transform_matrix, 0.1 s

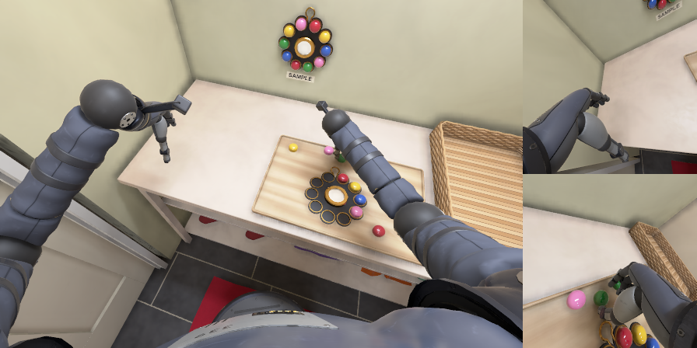R 587 -364 840, 0 0 -100, 23 -97 0, 27, tips 15 18 124, 15 76 125, 6 43 74, -10 40 66, -21 40 59. L 536 169 1046, 0 0 -100, -100 0 0, 96, tips 15 12 123, 21 -106 124, 4 -106 125, -13 -107 122, -28 -104 102. Camera 120 -9 1480, 55 -7 -83, -13 -99 0
right matrix: 0.973 0.231 0.001 0.587 0.231 -0.973 -0.002 -0.364 0.001 0.002 -1.000 0.840; gripper: 0.027; thumb: 0.015 0.018 0.124; index: 0.015 0.076 0.125; middle: 0.006 0.043 0.074; ring: -0.010 0.040 0.066; little: -0.021 0.040 0.059
left matrix: 0.000 -1.000 -0.001 0.536 -1.000 0.000 0.000 0.169 0.000 0.001 -1.000 1.046; gripper: 0.096; thumb: 0.015 0.012 0.123; index: 0.021 -0.106 0.124; middle: 0.004 -0.106 0.125; ring: -0.013 -0.107 0.122; little: -0.028 -0.104 0.102

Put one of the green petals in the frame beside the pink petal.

right matrix: 0.973 0.231 0.001 0.586 0.231 -0.973 -0.001 -0.362 0.001 0.001 -1.000 0.824; thumb: 0.015 0.018 0.125; middle: 0.006 0.044 0.074
left matrix: 0.001 -1.000 -0.001 0.536 -1.000 -0.001 0.000 0.169 0.000 0.001 -1.000 1.046
